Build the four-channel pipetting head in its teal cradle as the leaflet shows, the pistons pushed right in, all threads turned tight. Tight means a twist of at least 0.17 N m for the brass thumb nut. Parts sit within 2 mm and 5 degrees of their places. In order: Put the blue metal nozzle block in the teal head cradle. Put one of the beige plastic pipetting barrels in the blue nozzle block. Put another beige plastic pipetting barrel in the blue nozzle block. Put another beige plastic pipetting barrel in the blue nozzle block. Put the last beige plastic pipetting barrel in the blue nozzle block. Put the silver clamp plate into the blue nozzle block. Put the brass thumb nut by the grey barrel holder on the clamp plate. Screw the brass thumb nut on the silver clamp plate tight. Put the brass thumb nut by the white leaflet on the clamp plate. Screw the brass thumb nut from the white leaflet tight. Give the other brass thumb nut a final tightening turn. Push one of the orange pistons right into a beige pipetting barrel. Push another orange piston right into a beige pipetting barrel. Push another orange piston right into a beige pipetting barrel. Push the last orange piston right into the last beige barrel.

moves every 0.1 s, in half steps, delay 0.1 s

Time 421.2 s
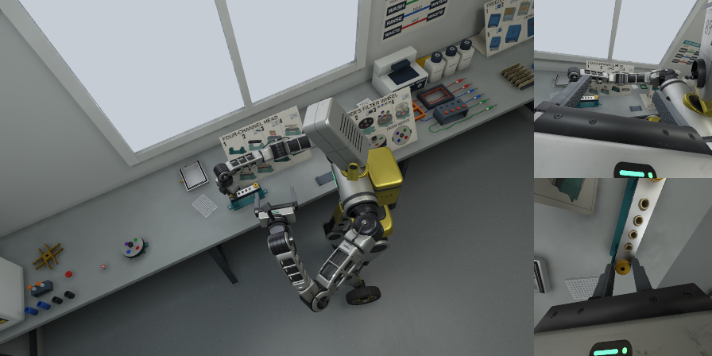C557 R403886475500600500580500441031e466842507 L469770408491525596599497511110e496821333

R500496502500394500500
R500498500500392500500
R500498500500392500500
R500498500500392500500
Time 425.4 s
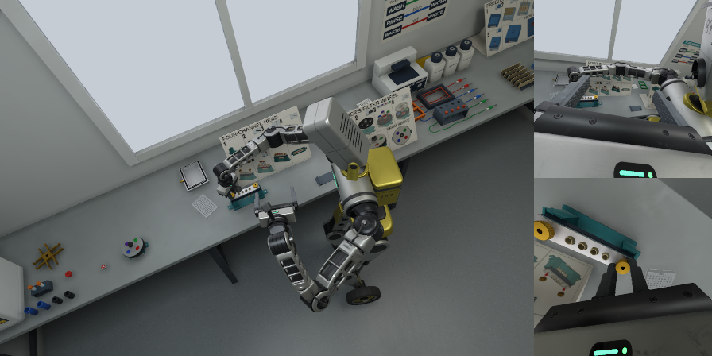C557 R402886475500600500455500411024e462828515 L469770408491525596599497510110e497821333

R500500500500608500500
R500500498500608500500
R500500498500608500500
R500500498500608500500
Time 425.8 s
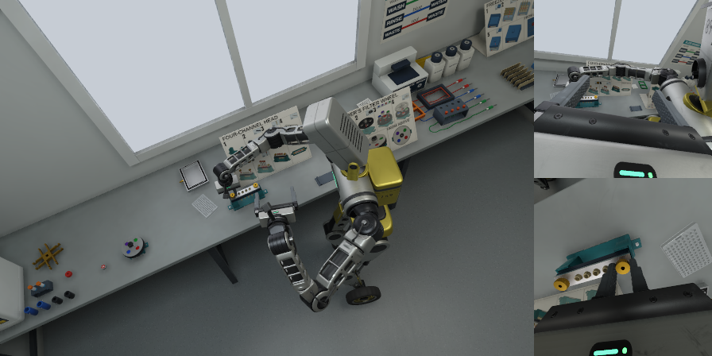C557 R403886475500600500402500480024e463830515 L469770408491525596599497511110e497821333

R500500498500608500500
R500500498500608500500e500514492
R498500498500608500500
R498500498500608500500
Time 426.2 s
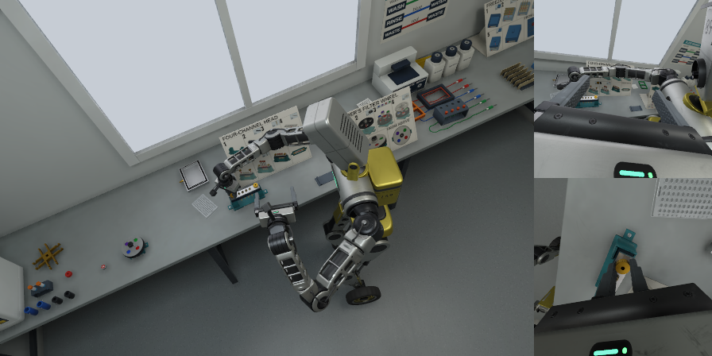C557 R403886475500600500417500556024e463832514 L469770408490525596599497511110e497821333

R498500498500608500500
R498500498500608500500
R498500498500608500500
R498500498500608500500
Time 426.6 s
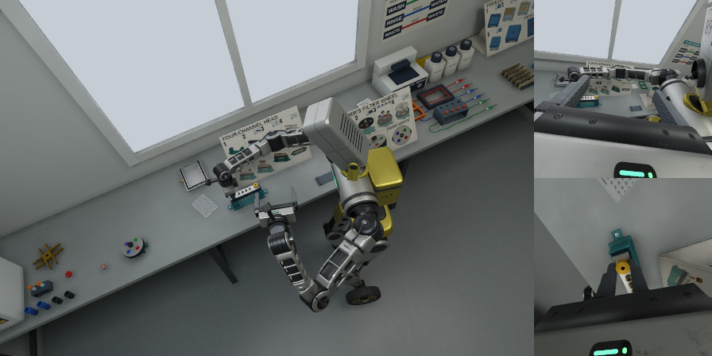C557 R403886475501600500473500596024e463834513 L469770408490525596599497511110e496821333

R498500498500608500500e506516491
R498500500500608500500
R498500500500608500500
R498500500500608500500
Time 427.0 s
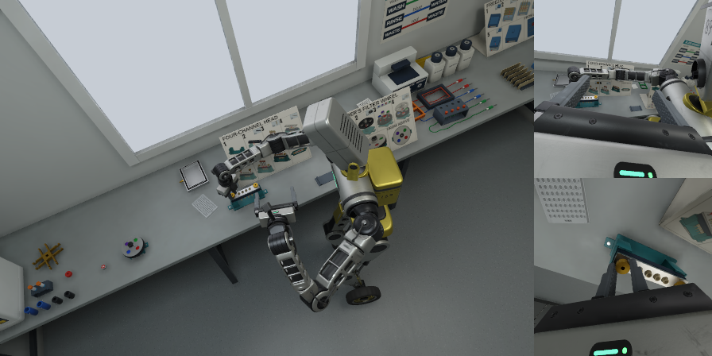C557 R403886475501600500559500581024e464837511 L469770408491525596599497511110e496821333

R498500500500608500500
R498500500500608500500
R498500500502608500500
R498500500502608500500
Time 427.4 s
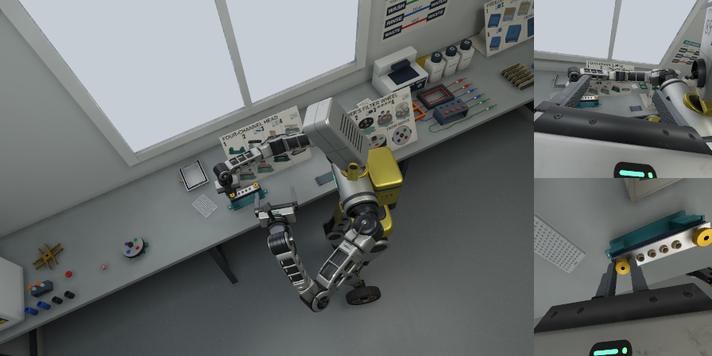C557 R403886475500600499599500514024e465839510 L469770408491525596599497511110e496821333

R498500500500608500500e505518485
R498500500500602500500
R500500500500564500500
R500500500500524500510
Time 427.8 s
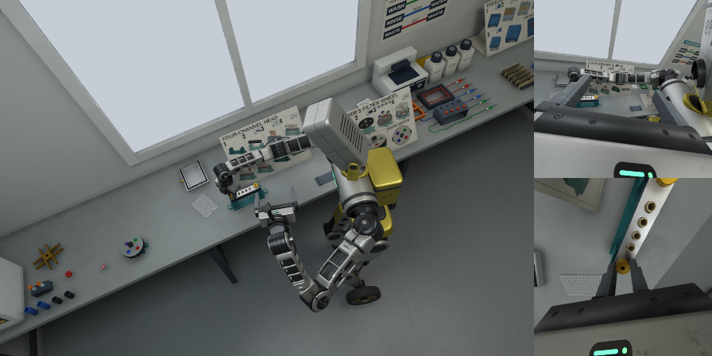C557 R402886475500600500582500443024e466842507 L469770408490525596599497511110e496821333

R500500500500504500507
hold
hold
hold
hold
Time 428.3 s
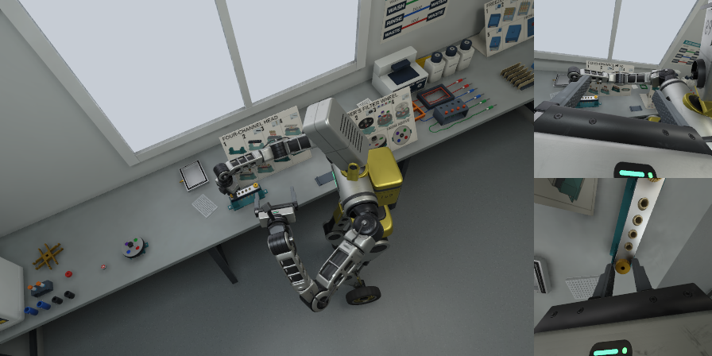C557 R402886475500600500580500440031e466842507 L469770408491525596599497511110e496821333

R500500502500456500500
R500498502500410500500
R498496500500392500500
R500496498500392500500
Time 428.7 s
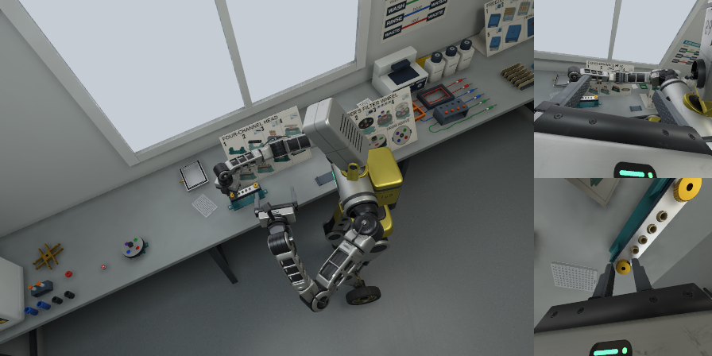C557 R402886475500600500598500478031e466841508 L469770408491525596599497511110e496821333

R500498500500392500500
R500500500498392500500
R500500500498392500500
R500500500500392500500
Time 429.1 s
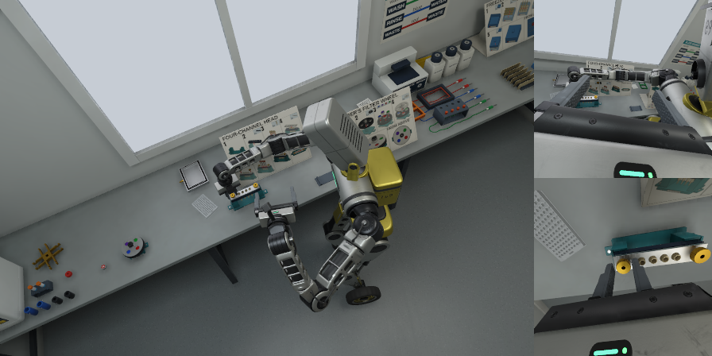C557 R402885475500600499584500555031e465838511 L469770408491525596599497511110e496821333

R502500500500392500500
R500500500500392500500e501494504
R500500500500392502500
R502500500500392500500
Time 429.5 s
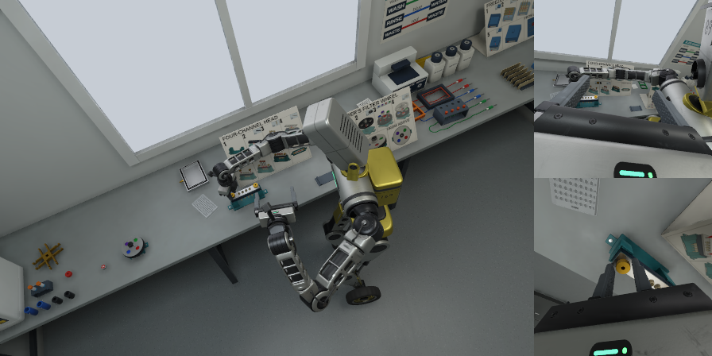C557 R402885475500600500519500598031e464835512 L469770408491525596599497510110e496821333

R500500500498392500500
R498500500498392500500
R500500500500392500500
R500500500500392500500
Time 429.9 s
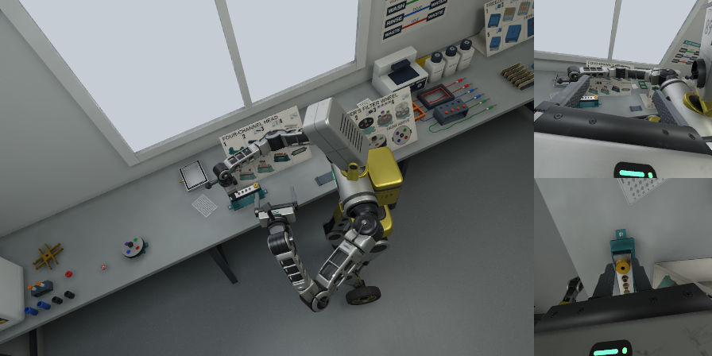C557 R402886475500600499451501587031e463833514 L469770408491525596599497511110e496821333

R500500502500392500500
R500498502500392500500
R500500500498392500500
R500500500498392500500
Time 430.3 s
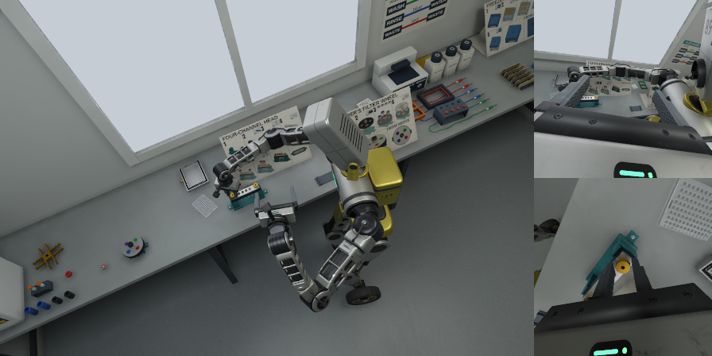C557 R403885475501600500401501516031e463830515 L469770408490525596599497511110e496821333

R500500500500392500500
R500500500500392502500
R500500500500392500500e500496502
R500500500500392500500
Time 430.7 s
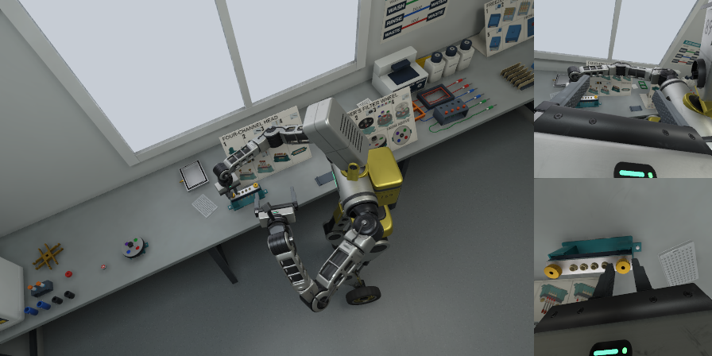C557 R403886475500600500420500440031e462828516 L469770408490525596599497511110e496821333

R500502500500392500500
R500502500500392500500
R500502500500392500500
R500502500500400500500
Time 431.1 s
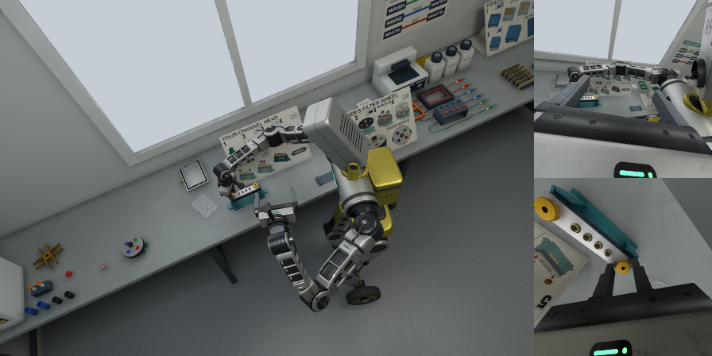C557 R403886475500600500488500401031e462827516 L469770408491525596599497511110e496821333

R500502500500438500500
R500502500500476500500
R500500500
hold
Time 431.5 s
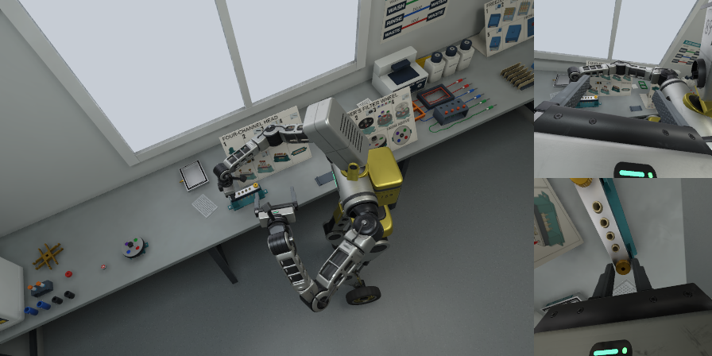C557 R403886475500600500526500403031e462826516 L469770408491525596599497511110e496821333

R500500500500502500469
hold
R500500500
hold
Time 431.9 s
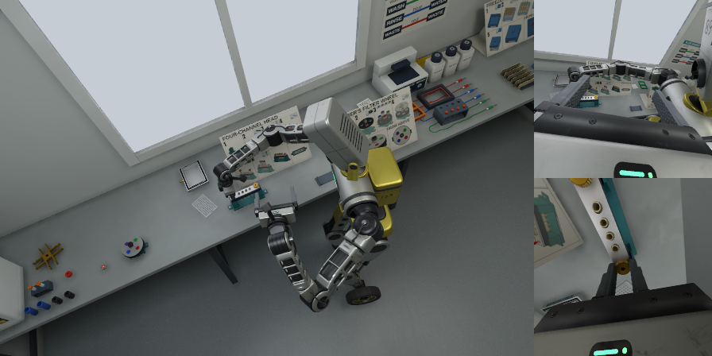C557 R403886475500600500525500403023e462826516 L469770408490525596599497511110e496821333

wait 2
R500500500500544500500
R500500500500588500500
R500500500500606500500
R500500500500608500500e504514497
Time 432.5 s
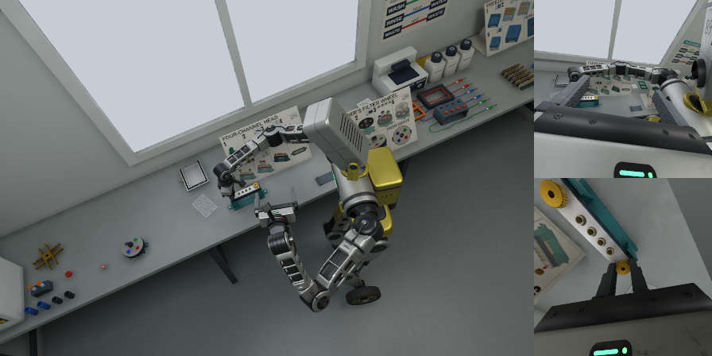C557 R403886475500600500484500401023e462827516 L469770408491525596599497511110e496821333

R500500500500608500500
R500500500500608500500
R500500502500608500500
R500500502500608500500
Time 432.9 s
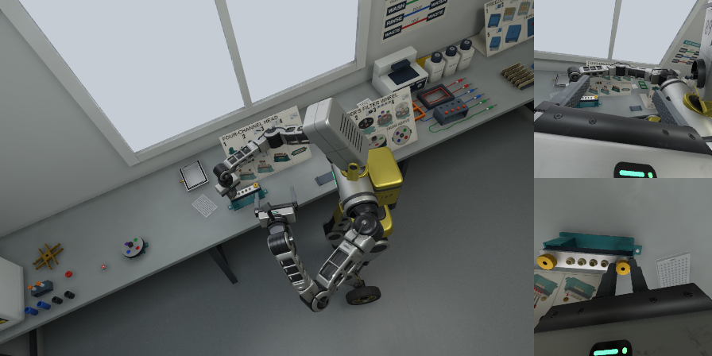C557 R403886475500600500418500443023e462829515 L469770408490525596599497511110e496821333

R500500502500608500500
R500500500500608500500
R500500500500608500500
R500500500500608500500
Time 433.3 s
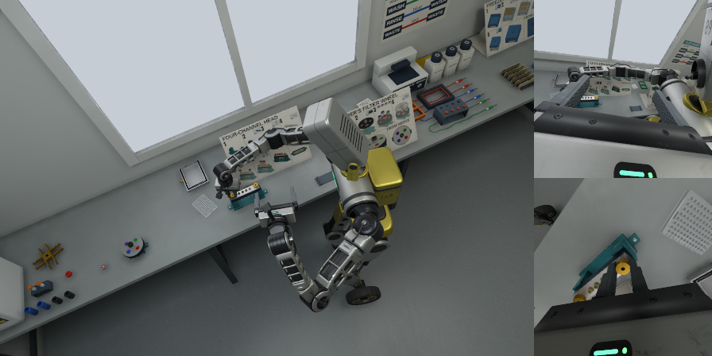C557 R403886475500600500402500519023e463831515 L469770408491525596599497511110e496821333

R500500500500608500500e505514495
R500500500500608500500
R500500500500608500500
R500500500500608498500
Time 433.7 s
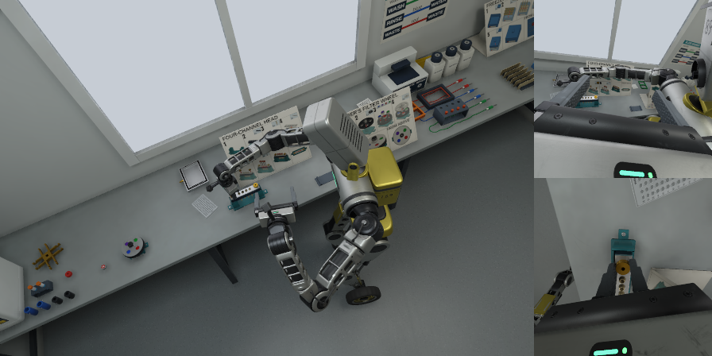C557 R403886475500600500445500584023e463833514 L469770408491525596599497510110e496821333

R500500500500608498500
R500500500500608500500
R500500500500608500500
R500500500500608500500e504516491
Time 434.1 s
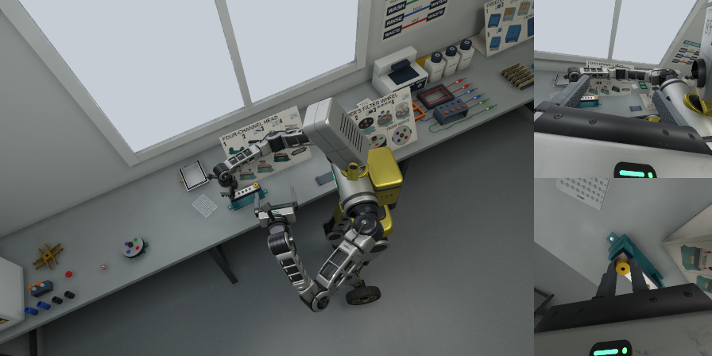C557 R403886475500600500522500598023e464835513 L469770408491525596599497511110e496821333

R500500500500608500500
R500500500500608500500
R500500500500608500500
R500500500500608500500
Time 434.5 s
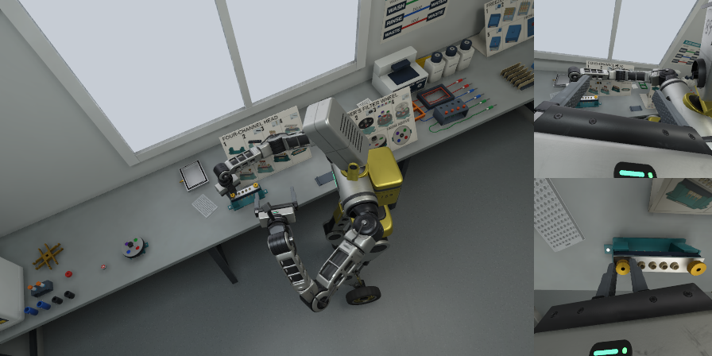C557 R403886475500600500585500552023e465838511 L469770408490525596599497511110e496821333

R500500500500608500500
R500500500500608500500
R500500500500608500500
R500500500500602500500e505516485
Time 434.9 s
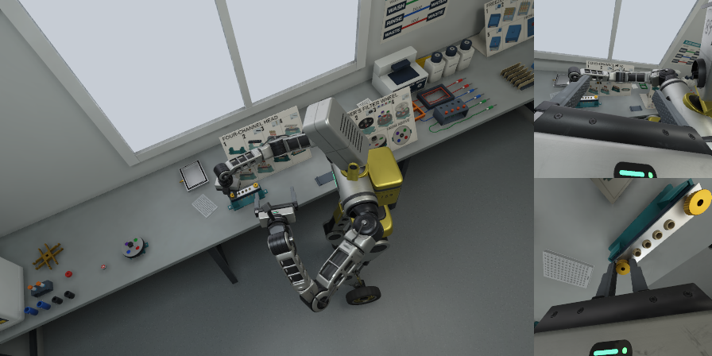C557 R403886475500600500597500475023e466840509 L469770408490525596599497511110e496821333

R500500500500564500500
R500500500500524500510
R500500500500504500508
hold
